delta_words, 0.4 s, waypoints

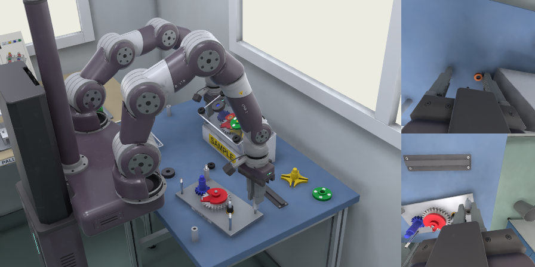R 115 922 1102, 1 100 -1, 65 -1 -76, 17. L 15 986 1635, 1 100 0, 51 0 -86, 73. Base. Camera 998, -2 54 84, 100 4 0

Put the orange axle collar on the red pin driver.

R left 1 down 23 tipaway 1 close 17 L right 0 tipaway 0 B500500500
